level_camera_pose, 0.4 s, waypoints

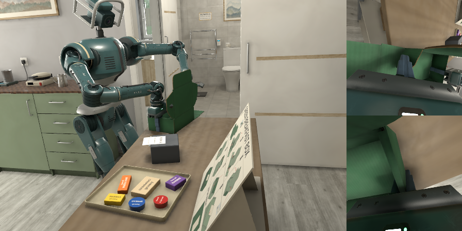R -103 506 1337, -1 100 0, -50 0 -87, 9. L 70 474 1532, 6 75 -66, -47 -56 -68, 0. Base. Camera 522, -2 31 95, 100 6 0
R474626584499600500450500413009 L518618633506575434453444432000 B500500500

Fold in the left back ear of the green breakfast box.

R474626584498600500450499413006 L513618622524585453441474423000 B500499500
